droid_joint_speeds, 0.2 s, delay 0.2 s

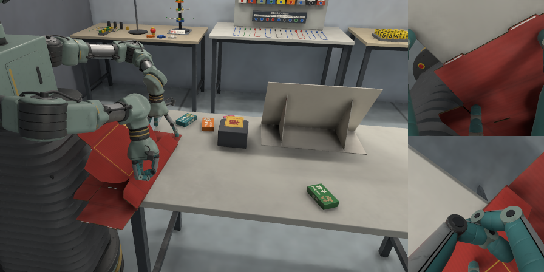R joints 95 24 -110 98 -133 100 39, 533 -156 852, 19 -25 -95, -98 -12 -16, 90, tips 0 31 93, -14 -7 111, -99 52 127. L joints 75 54 -90 111 -132 96 24, 439 269 793, 1 -2 -100, 100 -9 1, 142, tips 0 84 146, 71 -41 146, -71 -41 147. Torso joints 316. Base. Camera 808 -880 1469, -12 86 -50, 99 15 1

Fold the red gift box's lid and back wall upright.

[-0.03, -0.03, -0.07, 0.05, -0.13, 0.01, 0.12, 0.35, 0.000, 0.001, 0.007, 0.000, 0.000, 0.000, 0.047, 0.034, 0.026, 0.00, 0.00, 0.00, 0.01, 0.00, 0.00, 0.00, 0.05, 0.000, -0.006, -0.002, 0.000, 0.000, 0.000, 0.000, 0.000, 0.000, 0.000, 0.000, 0.000, 0.00]
